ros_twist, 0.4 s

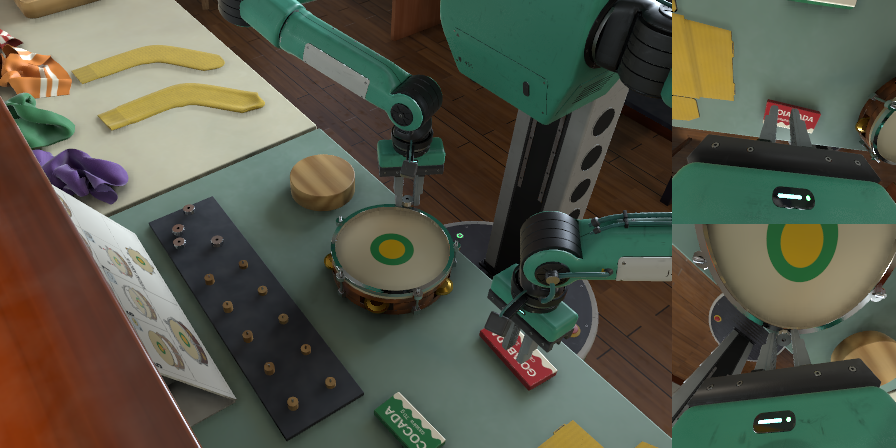R 365 33 71, -1 1 -100, 84 -54 -1, 21. L 457 387 92, 1 -1 -100, -2 -100 1, 18. Base. Camera 967 675 877, -40 -58 -71, -82 58 -1

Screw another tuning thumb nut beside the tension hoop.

right_twist: {linear: {x: 0.000, y: -0.002, z: 0.001}, angular: {x: -0.01, y: 0.00, z: -0.51}}
right_gripper: {position: 0.014}
left_twist: {linear: {x: 0.000, y: 0.000, z: 0.000}, angular: {x: 0.00, y: 0.00, z: 0.00}}
left_gripper: {position: 0.018}
cmd_vel: {linear: {x: 0.000, y: 0.000}, angular: {z: 0.000}}
